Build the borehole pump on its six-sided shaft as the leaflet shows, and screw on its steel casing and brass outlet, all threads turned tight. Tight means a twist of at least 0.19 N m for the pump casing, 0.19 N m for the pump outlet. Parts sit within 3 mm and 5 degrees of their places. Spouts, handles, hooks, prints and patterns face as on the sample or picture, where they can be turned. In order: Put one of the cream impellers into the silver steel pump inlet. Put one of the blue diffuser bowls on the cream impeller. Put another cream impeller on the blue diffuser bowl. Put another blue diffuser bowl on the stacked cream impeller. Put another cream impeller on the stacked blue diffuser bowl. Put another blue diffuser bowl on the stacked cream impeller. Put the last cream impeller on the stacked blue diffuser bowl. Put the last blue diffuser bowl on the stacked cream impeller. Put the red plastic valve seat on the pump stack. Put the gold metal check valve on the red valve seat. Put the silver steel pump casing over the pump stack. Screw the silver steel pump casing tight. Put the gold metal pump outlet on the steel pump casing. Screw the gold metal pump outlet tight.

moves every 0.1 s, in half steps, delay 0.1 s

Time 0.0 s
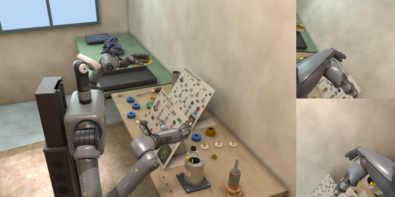C528 R530670516520508598598500480096t517487622i529606624m506607625r482607621e446739460 L495659675596507473473500404096t517513622i529394624m506393625r482393621e390728675

hold
R500498500 L500498500
R500490500e500490500 L500490500e500490500
R500478500e498478501 L500478500e499478498
R500470500e498468501 L500470500e499470498
R500462500e500462500 L500462500e500462500
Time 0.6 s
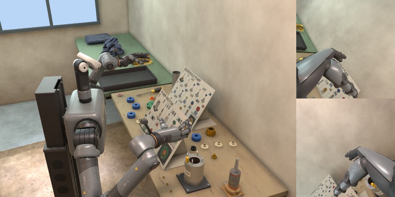C528 R530667516520508598598500480096t517487622i529606624m506607625r482607621e446737460 L495657676596507473473500404096t517513622i529394624m506393625r482393621e390725675

R500454500e503456497 L500454500e501454504
R500448500e506452495 L500448500e504450507
R500452500e505454496 L500452500e502454506
R500456500e502458499 L500458500e501458502
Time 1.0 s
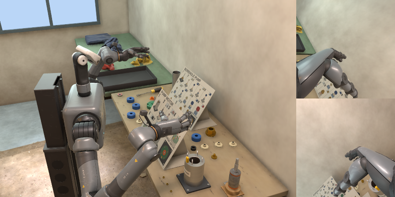C528 R530656516520508598598500480096t517487622i529606624m506607625r482607621e447725459 L495645675596507473473500404096t517513622i529394624m506393625r482393621e391713676

R499460498e500460500 L500460500e500460500
R499462498e498462501 L500460500e499462498
R500462500e498462501 L500460500e499462498
R500458500e500458500 L500458500e500460500
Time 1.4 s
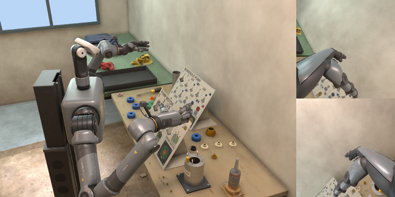C528 R530648516520508598598500480096t517487622i529606624m506607625r482607621e447718459 L495637675596507473473500404096t517513622i529394624m506393625r482393621e391706676

R500456500e502458499 L500458500e500458500
R500460500e500460500 L500460500e499462498
R500460500e500460500 L500460500e500462500
R500462500e498462501 L500462500e499462498
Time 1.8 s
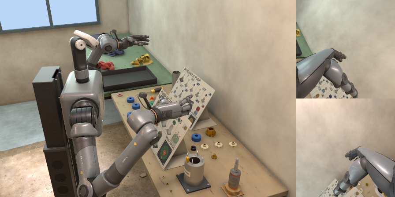C528 R530637516520508598598500480096t517487622i529606624m506607625r482607621e447707459 L495627675596507473473500404096t517513622i529394624m506393625r482393621e391695676

R500462500e498462501 L500462500e499462498
R500462500e498460501 L500460500e499462498
R500458500e500458500 L500458500e500458500
R500458500e500458500 L500458500e500460500
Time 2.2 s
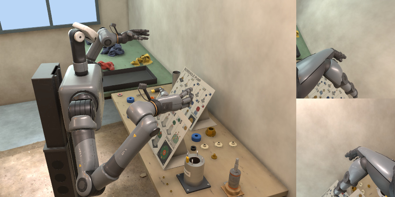C528 R530629516520508598598500480096t517487622i529606624m506607625r482607621e447698459 L495618676596507473473500404096t517513622i529394624m506393625r482393621e391686676

R500458500e500458500 L500458500e500458500
R500460500e500460500 L500460500e499460498
R500460500e500460500 L499460498e499460498
R500464500e497462503 L499464498e499464496
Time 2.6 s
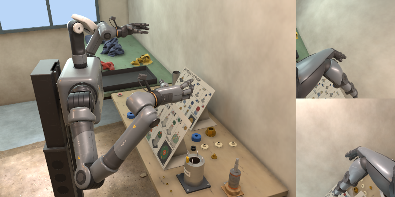C528 R530620516520508598598500480096t517487622i529606624m506607625r482607621e447691459 L495610676596507473473500404096t517513622i529394624m506393625r482393621e391679676

R500472500e492468506 L500472500e495470488
R498482501e494480505 L500482500e495482491
Re498492501 L500492500
R500498500
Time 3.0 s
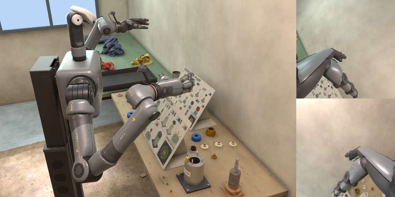C528 R530614516520508598598500480096t517487622i529606624m506607625r482607621e446684460 L495604675596507473473500404096t517513622i529394624m506393625r482393621e390672675

hold
L500498500
hold
hold
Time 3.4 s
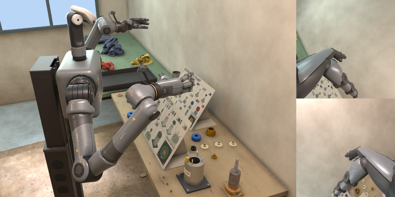C528 R530614516520508598598500480096t517487622i529606624m506607625r482607621e446684460 L495604675596507473473500404096t517513622i529394624m506393625r482393621e390672675

Rm500495500r500499500
Rm500471496r502482501
Rm500447478r504452490
Ri500499500m500449461r505439462
Rm500470457r503458451
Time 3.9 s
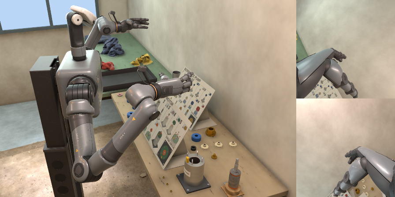C528 R530614516520508598598500480086t517487622i529606624m506574618r484583621e446684460 L495604675596507473473500404096t517513622i529394624m506393625r482393621e390672675

Rr501484464
Rr500498482
Rm500499497r500500492
Rr500500495
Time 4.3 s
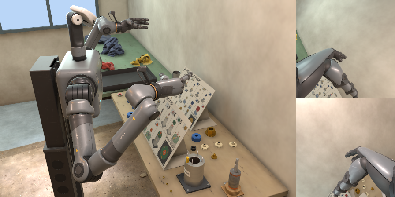C528 R530614516520508598598500480071t517487622i529605624m506544576r487540572e446684460 L495604675596507473473500404096t517513622i529394624m506393625r482393621e390672675

R501500502
R504500507501498504500
R506502516502496509500
R508504525503494513500
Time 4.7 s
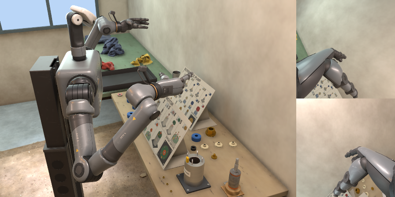C528 R530614517519508598598501480071t517487622i529605624m506544575r487540567e447683460 L495604675596507473473500404096t517513622i529394624m506393625r482393621e390672675

R512506534504494517500
R513510541505494522500e526480491
R515514547504494527500e534476490
R518518553504496533500e537468488
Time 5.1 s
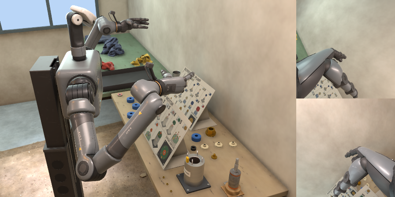C528 R532616524514508599598515485071t517487622i529605624m506544575r487540567e451680458 L495604675596507473473500404096t517513622i529394624m506393625r482393621e390672675

R519524554502498537500
R520532553500502541500
R523540551498506545500
R525544547495512548500
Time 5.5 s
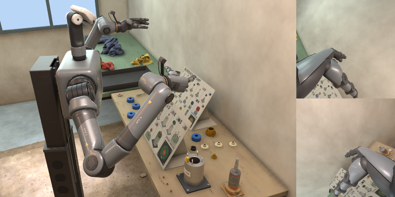C528 R536621536510509599590542487071t517487622i529605624m506544575r487540567e459672455 L495604675596507473473500404096t517513622i529394624m506393625r482393621e390672675

R529552536494520549500e537434482
R532560523492528550500e532428482
R534564503489538550500e529424484
R537566482488548546500e523422487
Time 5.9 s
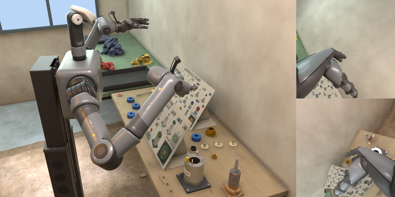C528 R544635544522520596561574471071t517487622i529605624m506544575r487540567e469654451 L495604676596507473473500404096t517513622i529394624m506393625r482393621e390672675

R542566460489558543500e515420487
R542564434488568539500e511418491
R542562406483576532500e501416489
R535558386481576524500e492416494
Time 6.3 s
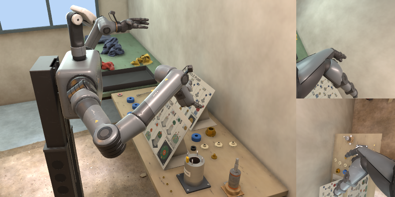C528 R555650533553540575515582445071t517487622i529605624m506544575r487540567e471636448 L495604675596507473473500404096t517513622i529394624m506393625r482393621e390672675

R522552376477572516500e484422493
R507550373473560512500e485438497
R495550377469546510500e483450498
R484552386466532510500e480456498
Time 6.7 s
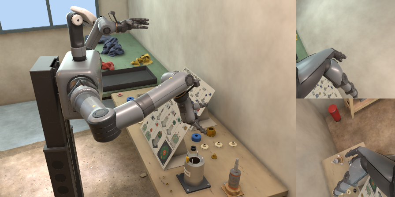C528 R560661507575555537479573435071t517487622i529605624m506544575r487540567e468624447 L495604676596507473473500404096t517513622i529394624m506393625r482393621e390672675

R474554392465522514500e480466498
R467550397464514516500e480472498
R461546400467512517500e476476496
R454542400470512517500e477482498
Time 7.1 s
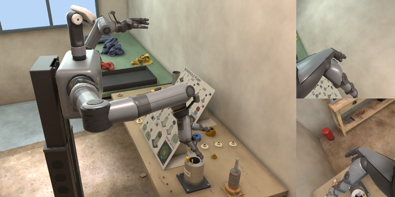C528 R554674479573568504458549423071t517487622i529605624m506544575r487540567e461614446 L495604675596507473473500404096t517513622i529394624m506393625r482393621e390672675

R450538404473512517500e477484498
R446536410476512518500e476486496
R444532416478512518500e477488498
R442530423481512515500e473492496
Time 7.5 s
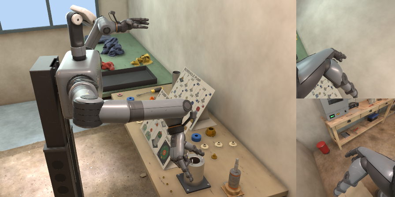C528 R543683457563576483446527420071t517487622i529605624m506544575r487540567e456611445 L495604675596507473473500404096t517513622i529394623m506393625r482393621e390672675

R444526432483510514500e473496496
R443524440486510514500e476496496
R447522448489510515500
R452520454490508513500
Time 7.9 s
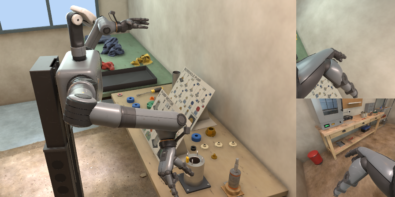C528 R532688444554579471439513422071t517487622i529605624m506544575r487540567e451610444 L495604675596507473473500404096t517513622i529394623m506393625r482393621e390672675

R457518463493506511500
R463516471494506508500
R468514477495506507500
R476510483497504505500
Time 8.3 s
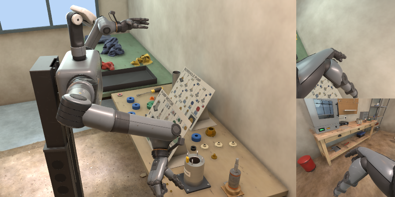C528 R522692435546581464434503425071t517487622i529605624m506544575r487540567e447610444 L495604675596507473473500404096t517513622i529394623m506393625r482393621e390672675

R484506490498502504500
R491504495
hold
hold
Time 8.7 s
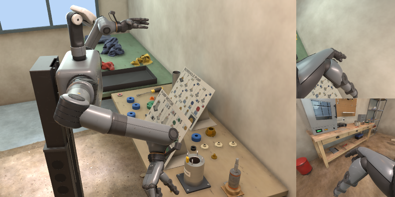C528 R517694432543582462433500426071t517487622i529605624m506544575r487540567e445610444 L495604675596507473473500404096t517513622i529394623m506393625r482393621e390672675

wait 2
B500500502
B500500504
B500500507
B501500509
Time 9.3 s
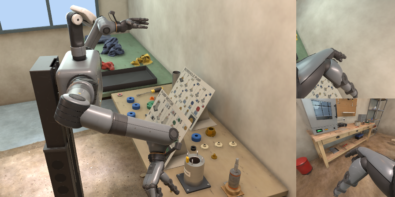C528 R518694432543582462433500425071t517487622i529605624m506544575r487540567e446610444 L494604676596507474474500404096t517513622i529394623m506393625r482393621e390672675

B501500511
B501500512
B501500513
B501500514
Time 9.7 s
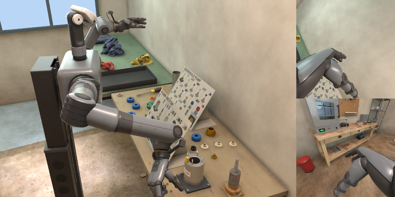C528 R524694437545582464436500423071t517487622i529605624m506544575r487540567e451610445 L490604679597507477477500403096t517513622i529394623m506393625r482393621e386672674

B501500515
B501500516
B501500517
B501500517
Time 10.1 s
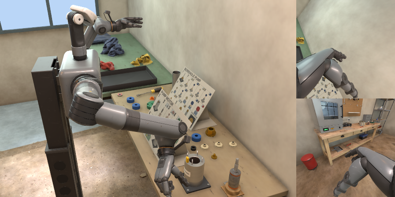C528 R530694442546582466440500420071t517487622i529605624m506544575r487540567e458610447 L485604683598507482482500402096t517513622i529394624m506393625r482393621e381672673

B501500517
B501500517
B501500516
B501500515
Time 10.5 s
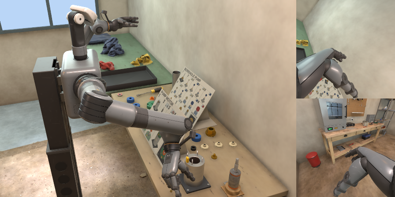C528 R536694448548582468444500417071t517487622i529605624m506544575r487540567e463610449 L480604686599507487487500401096t517513622i529394623m506393625r482393621e377672671

B501500514
B501500514
B501500513
B501500511
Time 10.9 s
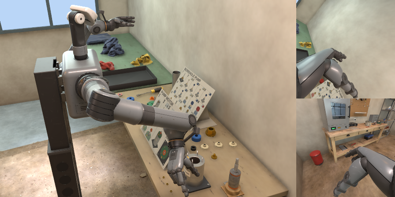C528 R542694454549582470448500415071t517487622i529605624m506544575r487540567e468610452 L475604689599507491491500400096t517513622i529394623m506393625r482393621e373672670

B501500509
B500500507
B500500505
hold
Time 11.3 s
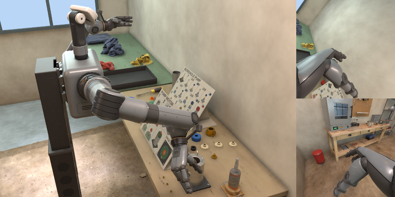C528 R545694457550582471450500413071t517487622i529605624m506544575r487540567e472610454 L472604691600507494494500400096t517513622i529394623m506393625r482393621e370672668

hold
hold
hold
hold
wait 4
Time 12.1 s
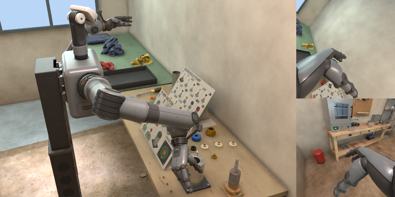C528 R545694457550582472450500413071t517487622i529605624m506544575r487540567e472610454 L472604691600507494494500400096t517513622i529394623m506393625r482393621e370672668

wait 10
Lm500508500r500502501
Lm500530495r502525501
Lm500552475r505554485
Li500501500m500550455r504558459
Lm500529459r502537448
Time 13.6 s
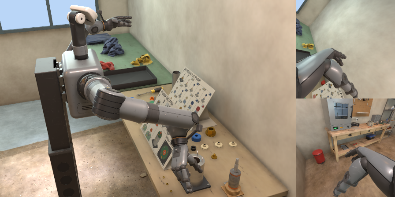C528 R545694457550582471450500413071t517487622i529605624m506544575r487540567e472610454 L472604691600507494494500400080t517513622i529394624m506439609r486437614e370672668

hold
hold
Lm500500497r500500495
L500502500m500500499
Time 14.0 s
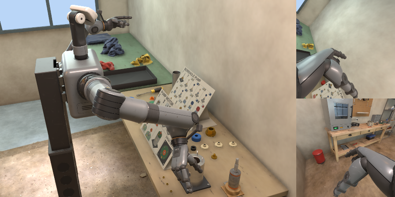C528 R545694457550582472450500413071t517487622i529605624m506544575r487540567e472610454 L472604691600507494494500400071t517513622i529395624m506456576r487460568e370672668

L509516495490504503500
L525552487469512510500e489488499
L541596474444520517500e476480493
L545636458419524528500e470474491
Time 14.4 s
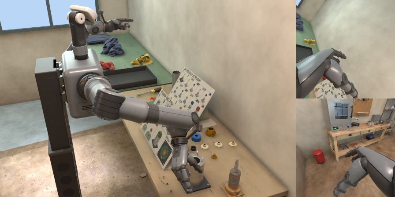C528 R545694457550582472450500413071t517487622i529605624m506544575r487540567e472610454 L476612688598510486488483402071t517513622i529395624m506456575r487460567e367670668

L537662441401522537500e467466491
L516672428389516545500e465462490
L492662421390508549500e467462491
L475638425401500550500e471464493
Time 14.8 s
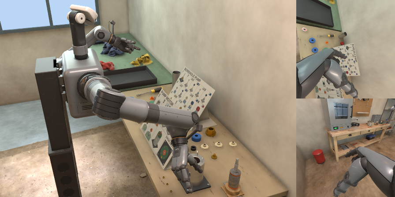C528 R545694457550582471450500413071t517487622i529605624m506544575r487540567e472610454 L482643676592516464488424436071t517513622i529395624m506456575r487460567e362665666

L469602437422496544500e479468494
L476564458449498532500e486478499
L486530480477500516500
L496508495494500505500
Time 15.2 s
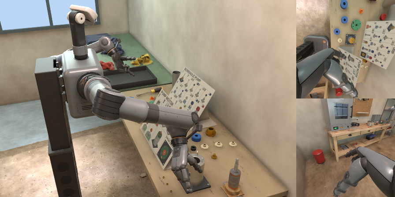C528 R545694457550582472450500413071t517487622i529605624m506544575r487540567e472610454 L477666662587518455515402491071t517513622i529395624m506456575r487460567e357659664

hold
hold
hold
B500500504
B500500508
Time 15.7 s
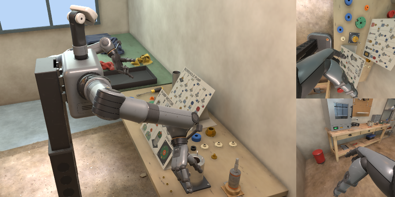C528 R545694457550582472450500413071t517487622i529605624m506544575r487540567e472610454 L476668661587519454518402493071t517513622i529395624m506456575r487460567e356658664

B500500511
B500500508
hold
hold
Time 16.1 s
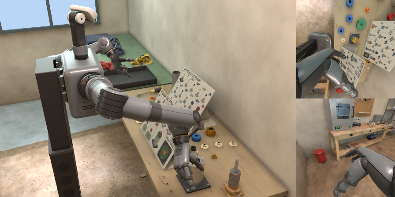C528 R548694461551582473452500412071t517487622i529605624m506544575r487540567e475610455 L474668663588519456518402494071t517513622i529395624m506456575r487460567e354658662

hold
hold
hold
hold
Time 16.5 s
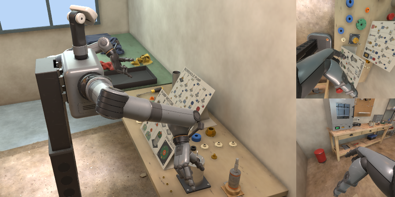C528 R548694461551582473452500412071t517487622i529605624m506544575r487540567e475610455 L474668663588519456518402494071t517513622i529395624m506456575r487460567e354658662

hold
hold
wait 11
B502500500
B503500500
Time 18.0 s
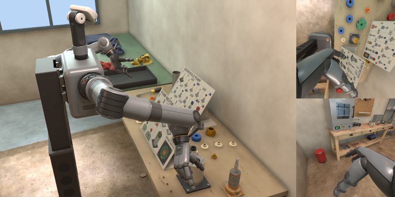C528 R548694461551582473452500412071t517487622i529605624m506544575r487540567e475610455 L474668663588519456518402494071t517513622i529395624m506456575r487460567e354658662

B505500500
B507500500
B508500499
B509500499
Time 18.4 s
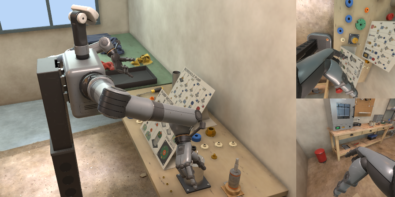C528 R550694462551582473452500412071t517487622i529605624m506544575r487540567e478610456 L476668664588519456518402494071t517513622i529395624m506456575r487460567e357658663

B510500499
B510500499
B510500499
B510500500
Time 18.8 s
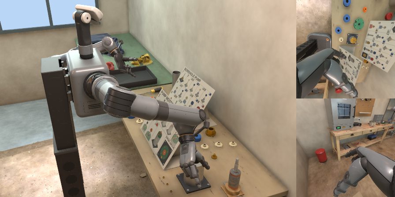C528 R554694463551582473452500412071t517487622i529605624m506544575r487540567e482610457 L481668665588519456518402494071t517513622i529395624m506456575r487460567e361658665

B510500500
B509500500
B508500500
B507500500
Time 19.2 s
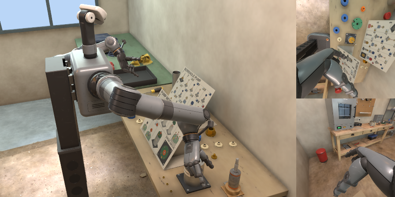C528 R558694464551582473452500412071t517487622i529605624m506544575r487540567e485610459 L485668666588519456518402494071t517513622i529395624m506456575r487460567e365658666

B506500500
B504500500
B503500500
hold
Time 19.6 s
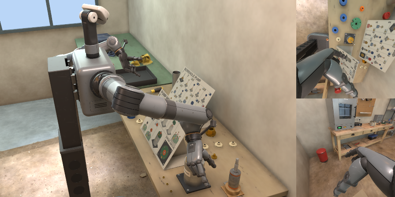C528 R560694465551582473452500412071t517487622i529605624m506544575r487540567e487610459 L487668667588519456518402494071t517513622i529395624m506456575r487460567e367658667

hold
hold
hold
hold
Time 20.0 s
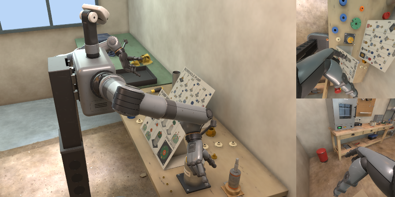C528 R560694465551582473452500412071t517487622i529605624m506544575r487540567e488610459 L487668667588519456518402494071t517513622i529395624m506456575r487460567e367658667

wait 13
R500496500 L500496500
R500484500e500484500 L500484500e500484500
R500468500e500466500 L500468500e500466500
R500456500e500458500 L500456500e500458500
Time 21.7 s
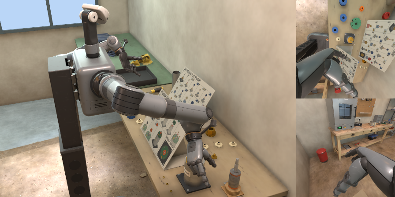C528 R560692465551582473452500412071t517487622i529605624m506544575r487540567e487609459 L487666667588519456518402494071t517513622i529395624m506456575r487460567e367657667

R500454500e497458500 L500454500e501458502
R500460500e500460500 L500460500e500460500
R500474500e504466502 L500474500e497466497
hold
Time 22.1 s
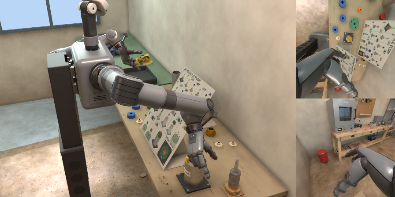C528 R560683465551582473452501412071t517487622i529605624m506544575r487540567e487600459 L487656667588519456518402494071t517513622i529395624m506456575r487460567e367648667

hold
R500500500
hold
hold
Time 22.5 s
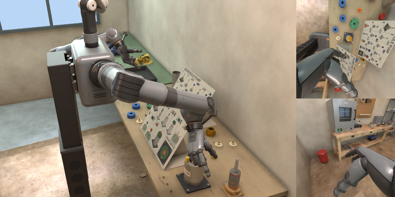C528 R560681465551582473452500412071t517487622i529605624m506544575r487540567e488598459 L487655667588519456518402494071t517513622i529395624m506456575r487460567e367646667

B499500499
B496500492
B492500480
R495498497 B487500466
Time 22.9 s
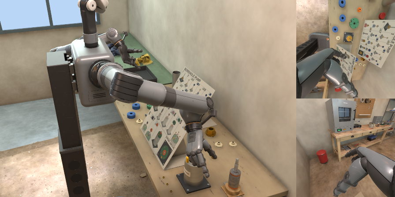C528 R558682463550582472451500413071t517487622i529605624m506544575r487540567e486598459 L487655666587519455518402494071t517513622i529395624m506456575r487460567e367646667

B481501454
L496496495 B477501444
R493500495 B473502437
B471502432
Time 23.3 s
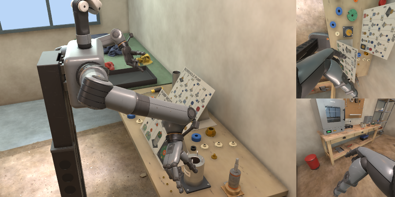C528 R527682438545582464436500423071t517487622i529605624m506544575r487540567e454598447 L493655651578519441516402490071t517513622i529395624m506456575r487460567e375646674

B469502427
B468502426
R498498501 B468502425
B469502426
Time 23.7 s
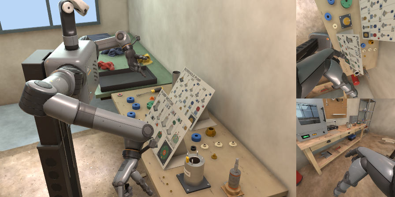C528 R481682416535582455421500439071t517487622i529605624m506544575r487540567e412598441 L496655631563519424514402487071t517513622i529395624m506456575r487460567e386646680

L500500500 B470502429
B472502436
B476502444
R504498502 B480501455
